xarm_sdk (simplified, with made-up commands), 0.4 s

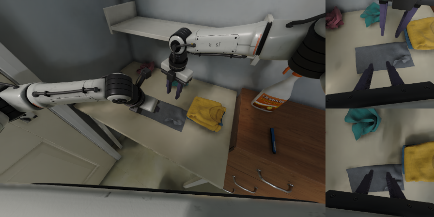R 559 -29 917, 12 2 -99, -61 -79 -9, 45. L 470 70 906, 47 -20 -86, -39 -92 0, 45. Base. Head 3 52. Camera 146 4 1310, 62 3 -78, 5 -100 0
right.set_servo_cartesian([559.3, -28.5, 916.6, -174.7, -4.9, -38.4])
right.set_gripper_position(297)
left.set_servo_cartesian([469.8, 70.4, 905.8, 179.9, -30.8, -23.0])
left.set_gripper_position(296)
base.move(0.0, 0.0, 0.0)
head.move(3.0, 51.5)

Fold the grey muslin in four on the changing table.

right.set_servo_cartesian([559.2, -35.8, 916.6, -174.7, -5.0, -39.2])
left.set_servo_cartesian([472.0, 54.3, 906.0, 179.9, -30.8, -25.1])
base.move(0.0, 0.0, 1.3)
head.move(3.1, 51.4)
